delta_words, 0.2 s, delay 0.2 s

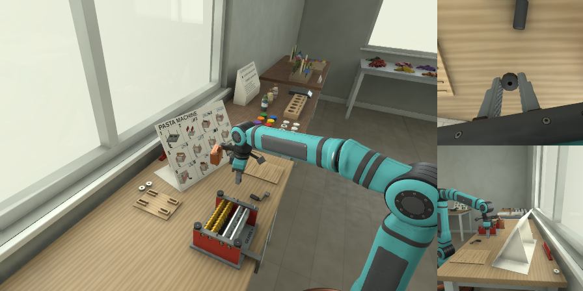R 124 681 838, 0 100 1, -28 1 -96, 24. Base. Camera 740, 3 53 85, 100 -6 0

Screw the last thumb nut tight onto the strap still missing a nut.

R right 13 up 30 near 69 ccw 33 close 24
